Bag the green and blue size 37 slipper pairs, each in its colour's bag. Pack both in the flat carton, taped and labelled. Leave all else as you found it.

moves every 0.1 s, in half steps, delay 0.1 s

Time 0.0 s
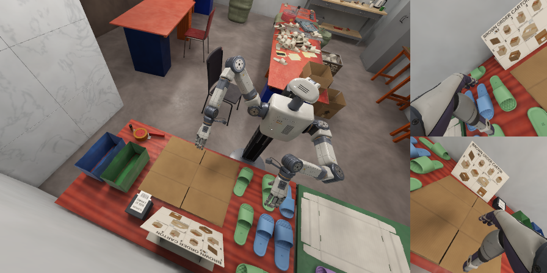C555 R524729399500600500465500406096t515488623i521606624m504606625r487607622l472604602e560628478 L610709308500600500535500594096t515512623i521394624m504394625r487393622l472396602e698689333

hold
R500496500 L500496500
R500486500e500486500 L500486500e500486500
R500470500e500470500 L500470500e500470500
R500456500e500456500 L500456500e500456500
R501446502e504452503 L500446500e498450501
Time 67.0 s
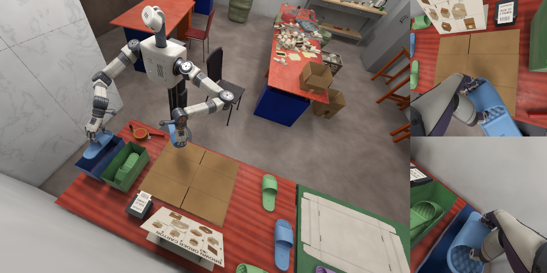C555 R356727391495599487466486407051t515513625i521580625m504579624r487583622l473580609e335696496 L478717398481584551471446579051t515484624i521417625m504420625r487415622l472420609e550666439

R504614494
R500618500e523540511 Lt501488499r500504500
R501612502 Lt500490499i500509500
R501602502 Lt500491499i500508500m500499500r500503500
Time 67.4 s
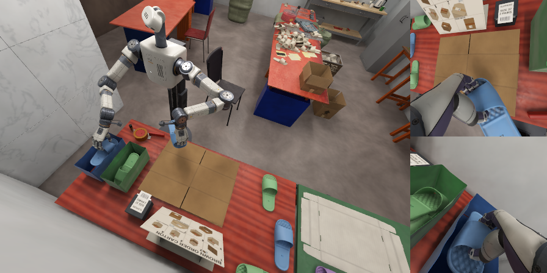C555 R357750390495599487466486407051t515513625i521580625m504579624r488583622l473580609e340704498 L478717398481584551471446579050t516484624i521417626m504422625r487416621l472421609e550666439

R501586502 Lt500493499i500507500
R500566500
R503552501 Li500508499
R500530500 Lt500492499i500509499
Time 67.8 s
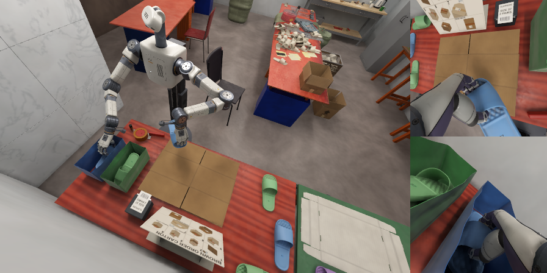C555 R357766390495599487466486407051t515513625i521580625m504579624r488583622l473580609e345709498 L478717398481584551471446579051t515484624i521417626m504421625r487416621l472421609e550666439

Rt500506499i500496500r500498500 Lt500491499m500501500
Rt500502500i500499500r500499500
Rt500499500i500501500m500501500r500501500l500501500 Li500507500
Rt500497500i500503500m500504500r500503500l500504500 Lt500492500i500506500
Rt500495500i500505500m500506500r500506500l500506500 Lt500493500i500505500m500499500
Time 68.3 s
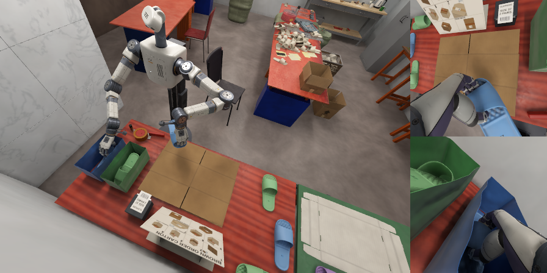C555 R357769390495599487466486407054t515512625i521581625m504579624r487584622l472580609e345710498 L478717398481584551471446579050t515485624i522418625m504422625r487416621l472421609e550666439

Rt500483500i500517500m500516501r500514500l500514498 Lt500494500
Rt501475497i500524498m500522500r500521500l500519494 Li500506500
Rt500478496i500518498m500519500 Lt500492499i500507499
Rt500490498i500508499m500512500l500510495 Lt500490499i500508499m500501500
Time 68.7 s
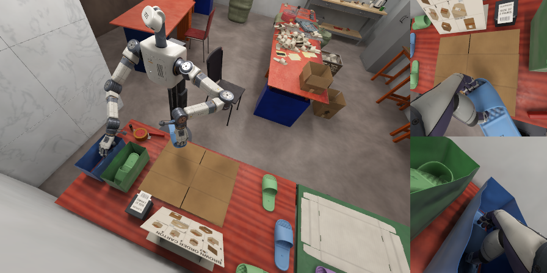C555 R357768390495599487466486407093t515492624i522602625m504599625r487602622l472598606e345710498 L478717398481584551471446579052t515485624i522417626m504421625r487416621l472421609e550666439

Rt500499500r500502500 Lt500489499i499509500
hold
Lt501490499i500507500
R500498500 L504500496t501491499
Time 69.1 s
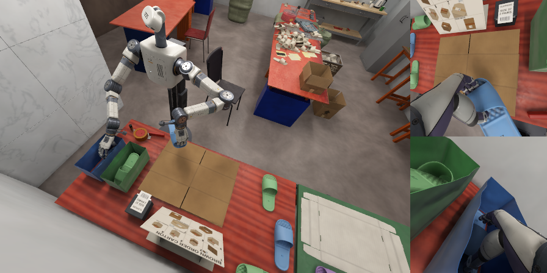C555 R357768390495599487466486407096t515487623i522606624m504606625r487607622l472604602e345710498 L478717398481584551471446579050t515485624i521417626m504422625r487416621l472421609e550666439

R501478502 L534500474i500508499
R501454502 L566500449t500492499i500507499
R501436502e473478500 L587498437m500499500
R502430504e472472498 L590500433t500493500i500506500
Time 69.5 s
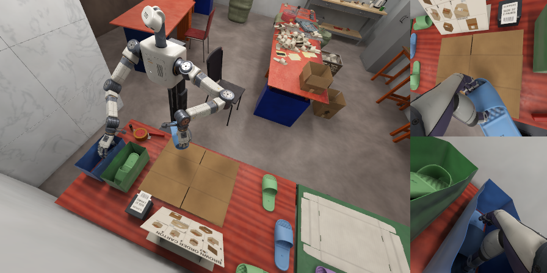C555 R357761390495599487466486407096t515488623i522605624m504606625r487607622l472604602e342708498 L488717390481584551471445578050t516485624i521418625m504422625r487416621l472422609e552664441

R498418501 L590500433t500494500
R499406498 L587500432
R499400498 L586500435t500492499i500508500
R502398504 L588498434t500490499m500501500
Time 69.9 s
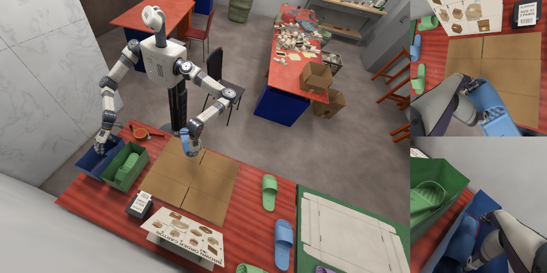C555 R357743390495599487465486407096t515488623i522605624m504606625r487607622l472604602e338702497 L506717377481584551471445578052t515486624i521417625m504421625r487416621l472422609e553663442

R506404517e472466498 L586500435t500489499i499509500
R508414534498498501500t500510501i499495501m500494500r500494500l500496502e466472512 L587500432i499509499
R493444557490488498500i499489501m500488500r500488500l500491505 L587500432
R473476576480478496500i500493501l500492504 L581498438t500491499i500508499
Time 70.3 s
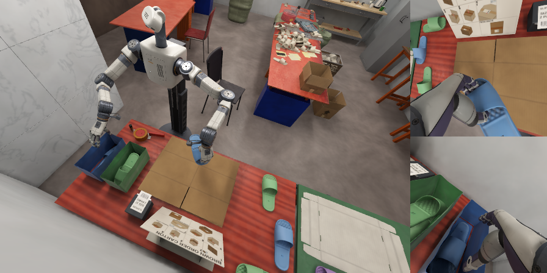C555 R358728394495599485467484407095t515493624i521602625m504603625r487604622l472602603e331697501 L521717365481583552471445578050t515485624i521418625m504422625r487416621l472422609e549665438

R458496586474472497500t500504500i500496500m500495500r500496500 L550498462i500507500
R455498589471470496500t500505501r500498500 L520498486t500492499i500506500m500499500
R459496588471468496500t500501501i500498500m500499500 Lt500493500
R459498588471468496500 Lt500494500i500506500
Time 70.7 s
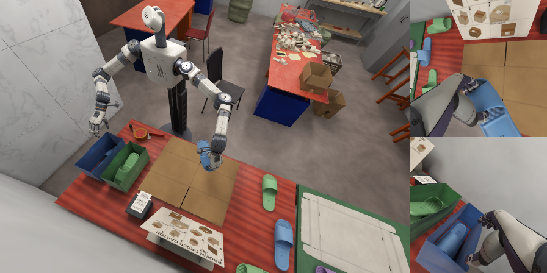C555 R351726410501595468484469406081t515500624i521596626m504596625r487596622l472595607e318699527 L530717359481584551471445578050t515484624i521417625m504421625r487416621l472422609e546666435

R460498587470470499500t500499500e455464634 Li500507500
R458498586472470498500e462450626 L499500498t500491499i500508500
R458498586471470496500e468434616 Lt500489499i500509500m500501500
R459498583471470496500 Li500509499
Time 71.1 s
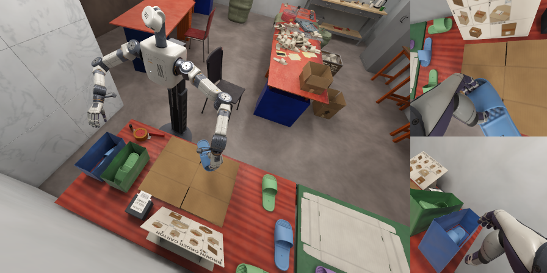C555 R343725426510587451503451413080t515499625i521595626m504595625r487595622l472595607e310690552 L530717359481584551471446579051t515485624i521417626m504421625r487416621l472422609e546666435

R462496577474472497500
R462496568476474496500
R459496570476476496500e487420538 Lt500491499i500507500
R460498576474472497500 Lt500492499i500506500m500499500
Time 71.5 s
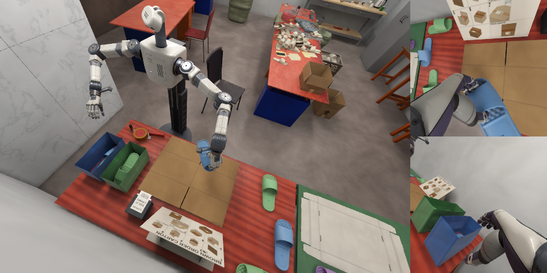C555 R336723441522576439517436425080t515499625i521595626m504594625r487595622l472595607e306672564 L530717359481584551471446579050t515485624i521418625m504422625r487416621l472422609e546666435

R462500581474470497500 Lt500493499
R459498583471468496500 Li500506500
R467500568477474498500 Li500507500
R484500535488486499500 Lt500492500i500508500
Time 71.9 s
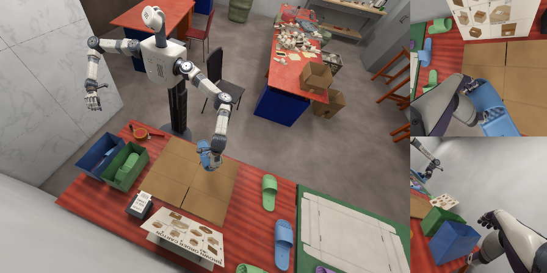C555 R328722457536564432528423443080t515499625i521595626m504594625r487595622l472595607e307669571 L530717359481584551471446579051t515485624i521417625m504421625r487416621l472422609e546666435

R496500506 Li500508499
Lt500491499m500501500
Lt501490499
hold
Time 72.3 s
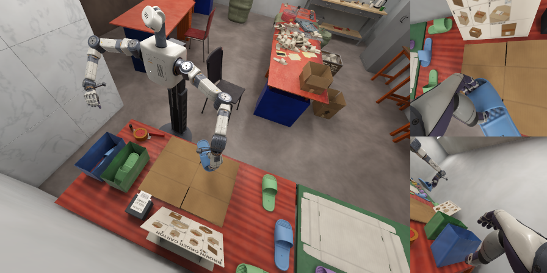C555 R327722459538562431530421446080t515499625i521595626m504594625r487595622l472595607e307669571 L530717358481584551471446579051t515485624i521418625m504421625r487416621l472422609e546666435

Lt500491499i500506500
Lt500493499m500499500
hold
Lt500494500i499506500
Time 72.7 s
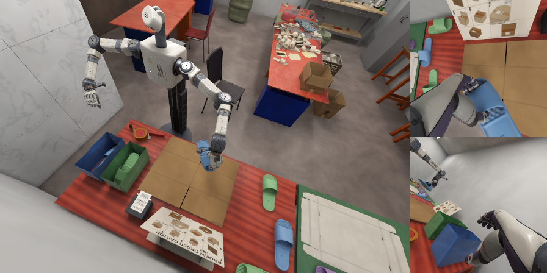C555 R327722459538562431530421446080t515499625i521595626m504594625r487595622l472595607e307669571 L530717359481584551471446579051t515485624i521417625m504421625r487416621l472422609e546666435

hold
Lt500493500i500507500
Lt500491499i500508500
Lt500489499i500509500m500501500
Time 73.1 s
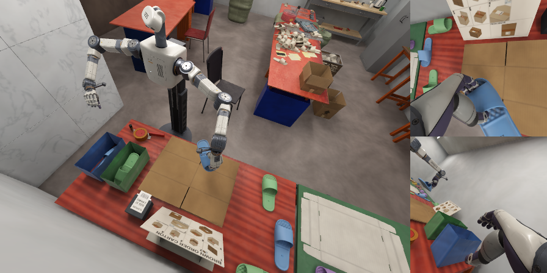C555 R327722459538562431530421446080t515499625i521595626m504594625r487595622l472595607e307669571 L530717359481584551471446579051t515485624i521417625m504421625r487416621l472422609e546666435

Li500509499 B501497494
B502492483
L496498502t501490499 B502485469
Lt501491499i500506500 B503478457
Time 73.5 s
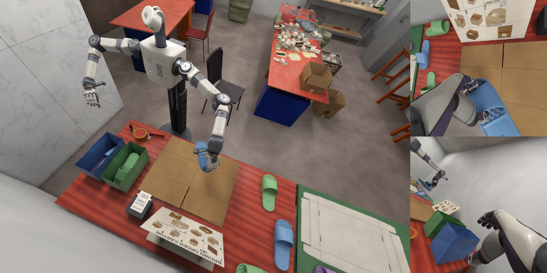C555 R322722465535562430528422445080t515499625i521595626m504594625r487595622l472595607e305669578 L520718355483584552474445580050t515485624i521418625m504422625r487416621l472422609e539666432

Lt501493499m500499500 B505472446
Li500505500 B507468437
Lt500494500 B509464429
Li500507500 B511462423
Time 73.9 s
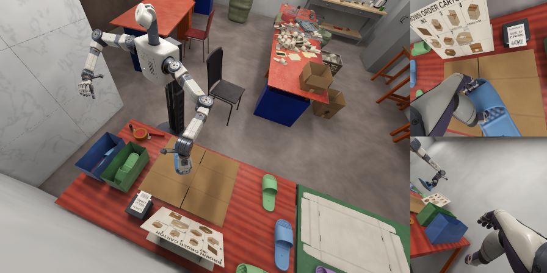C555 R298722492522562425518421441080t515499625i521595626m504594625r487595622l472595607e302669606 L474717350492584554489445583051t515485624i521417625m504421625r487416621l472422609e506666421

Lt500493500i500508500 B514460420
Lt500491499 B517461419
Lt500489499i499508499m500501500 B519462420
Li499509499 B520465422
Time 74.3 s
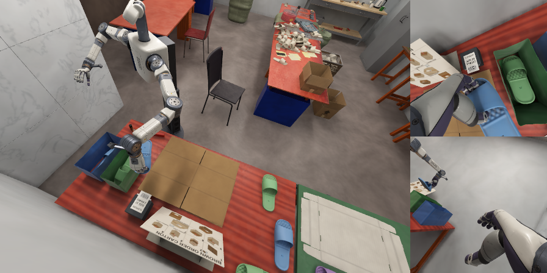C555 R273723530505562421504421438080t515499625i521595626m504594625r487595622l472595607e303669640 L413717352505584554508445583051t515485624i521418626m504421625r487416621l472422609e460666414

B521468427
Lt500490499i500507500 B520473435
Lt500492499i500506500 B518478443
Lt500493499m500499500 B515483455
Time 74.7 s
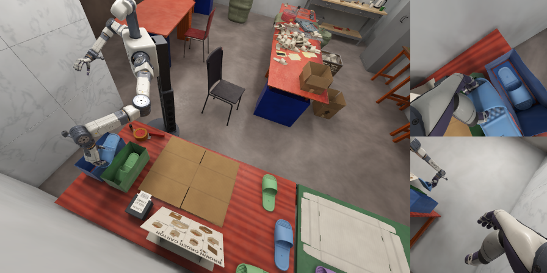C555 R258723563490562422492421439080t515499625i521595626m504594625r487595622l472595607e309669665 L361717361516584552523445581050t515484624i521417625m504422625r487416621l472422609e420666413

Li500506500 B512488466
Lt500494500 B507493479
Li500507500
Lt500492500i500508500
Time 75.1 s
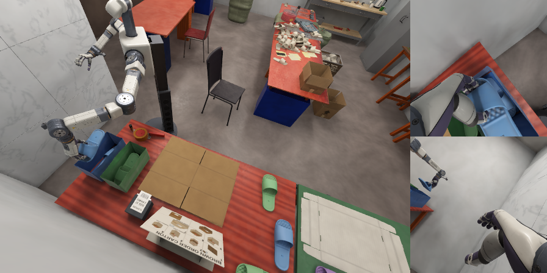C555 R255723575484562423487421440080t515499625i521595626m504594625r487595622l472595607e313669673 L343717366519584551529446579051t515485624i521417625m504421625r487416621l472422609e405666413

Lt500490499i500508499m500501500
Lt500489499i500509499
hold
Lt500490499i500507500
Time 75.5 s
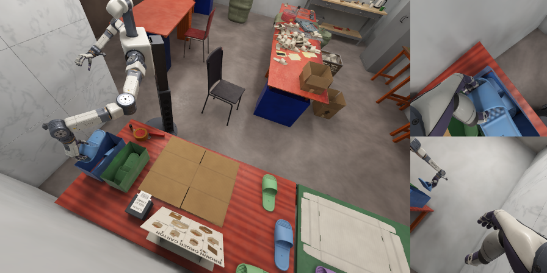C555 R255722574485562423488421439080t515499625i521595626m504594625r487595622l472595607e313669672 L344717366519584551529446579050t515485624i521418625m504422625r487416621l472422609e406666413

Lt500491499i500506500
Lt500493499m500499500
Li500506500
Lt500494500
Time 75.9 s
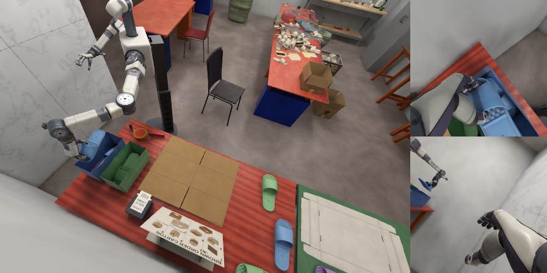C555 R255722574484562423488421439080t515499625i521595626m504594625r487595622l472595607e313669672 L344717366519584551529446579051t515485624i521417625m504421625r487416621l472422609e406666413

Li500507500
L500510500t500492500
L501546493500502500500t500490499i500508499m500501500
L503588487500504500500t501489499
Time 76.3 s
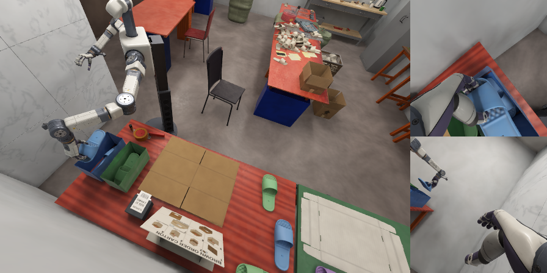C555 R255722574484562423488421439080t515499625i521595626m504594625r487595622l472595607e313669672 L344720366519584551529446579051t515485624i521418626m504421625r487416621l472422609e406667413

L503612487
L502616490t501490499i500507500
L500616496t500492499i500506500r500503501
L500612500t500493499m500499500r500502501
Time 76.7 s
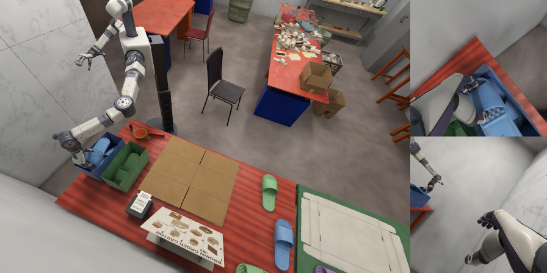C555 R255722574484562423488421439080t515499625i521595626m504594625r487595622l472595607e313669672 L345743364520584551530445578050t515484624i521417625m504422625r487416621l472422609e402675415

L500596500t500494500i500506500
L500582500t500495500
L500564500t500493500r500501499l501501500
L500548500t500491499i500507500m500501500
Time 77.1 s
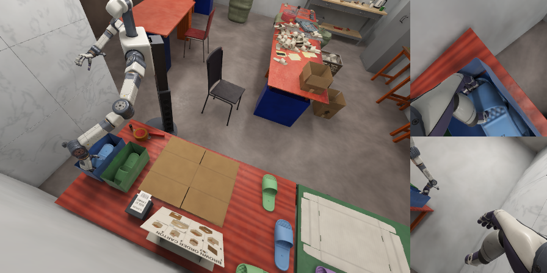C555 R255722574484562423488421439080t515499625i521595626m504594625r487595622l472595607e313669672 L345760364520584551530445578051t515485624i521417625m504421625r487416622l472422609e396682417

L500526500t501489499
Lt501490499
Lt500501501i500499501m500493501r500496501l499493500
Lt500517501i500487501m500480501r500488501l499481497
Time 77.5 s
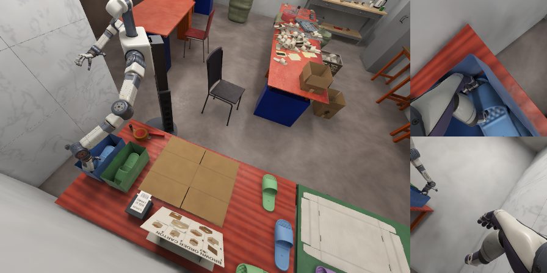C555 R255722574484562423488421439080t515499625i521595626m504594625r487595622l472595607e313669672 L344763364520584551530446578051t515484624i521416626m504420625r487414622l473421609e395684417

Lt500523501i500483500m500477501r500480500l500478495
Lt500525498i500481497m500480499r500483499l500481493
Lm500489499
Li500495498
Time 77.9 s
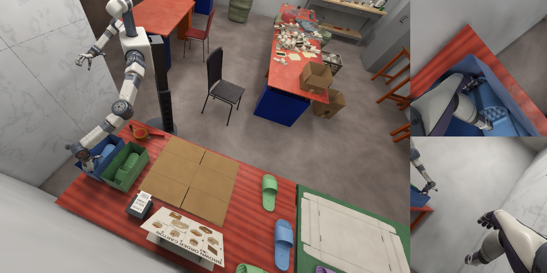C555 R255722574484562423488421439080t515499625i521595626m504594625r487595622l472595607e313669672 L345763364520584551530446578096t515510624i521396624m504395626r487395622l472397603e395684417

hold
L499494498
L496474493
L496448487
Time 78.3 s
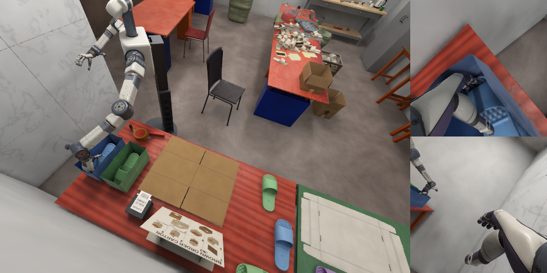C555 R255722574484562423488421439080t515499625i521595626m504594625r487595622l472595607e313669672 L344761363520584551530446578096t515512623i521395624m504394626r487394621l472396602e395683417

L496424488e514462488
L498410496
L501400506
L505394515
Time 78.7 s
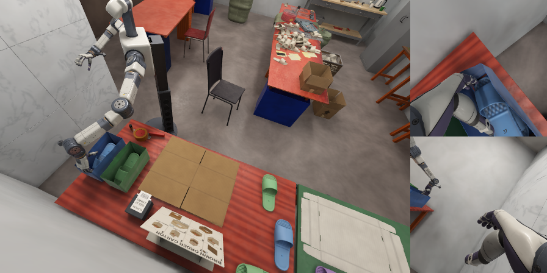C555 R255722574485562423488421439080t515499625i521595626m504594625r487595622l472595607e313669672 L344745362520584550530446578096t515512623i521395624m504394626r487394621l472396602e399676415

L512394530
L511404544499502503500t500494502i500510502m500507500r500508500l500505503
L485426555491506513500t500489502m500512500r500511500l500509504
L456448564483510524500t500489501i500509501r500505500
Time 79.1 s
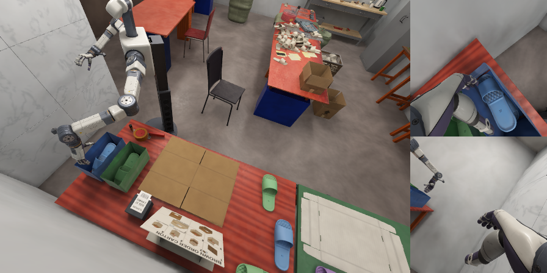C555 R255722574484562423488421439080t515499625i521595626m504594625r487595622l472595607e313669672 L345726370518586548533449580091t515507624i521402625m504400626r487401621l472400605e412667414

L442464567478512529500t500495501m500499500r500505500
L443466566479514530500t500484501i500509501m500501500
L452464560479516530500t500496501i500503501m500502500
L460462558479518530500t501484501i500508501m500508500
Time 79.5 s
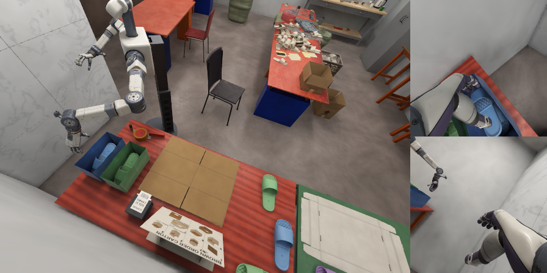C555 R255722574485562423488421439080t515499625i521595626m504594625r487595622l472595607e313669672 L333719382504594533549470582071t515493626i521410626m504404626r487405621l472405606e422662415

L469458555478520529500t500508499i500496500m500499500
L477456554479522526500t500496500i500503500m500501500
L484454548480524523500t500510498i500494499m500498500l501502501
L491454545480526523500
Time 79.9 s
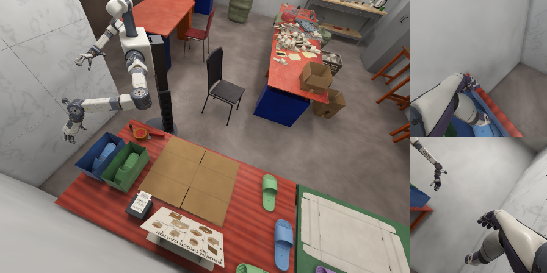C555 R255722574484562423488421439080t515499625i521595626m504594625r487595622l472595607e313669672 L328711392490598519564492576070t515493626i521410626m504406626r487405621l472405606e430656418

L495452540480528523500
L503454538482528522500
L506456535482528522500
L508458534481528521500t500501500e541472524
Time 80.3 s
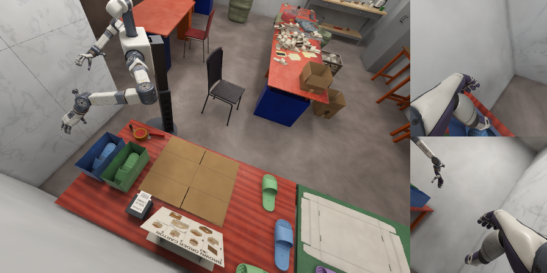C555 R255722574484562423488421439080t515499625i521595626m504594625r487595622l472595607e313669672 L327701399478597509577512562080t515500624i521406626m504406626r487405621l473407607e439648422

L509464531481528521500e544480525
L509470531483528520500e539478525
L510482529484530521500
L505494529484530521500
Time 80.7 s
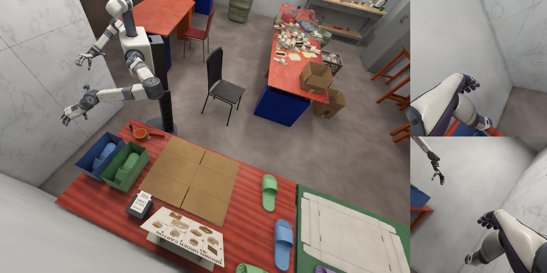C555 R255722574485562423488421439080t515499625i521595626m504594625r487595622l472595607e313669672 L328695405465594502585530544080t515501624i521406626m504406626r487405621l473407607e446643427

L498508528485530523500
L491524527486528525500
L482542527486526527500e481494489
L475556526489524528500e464498478
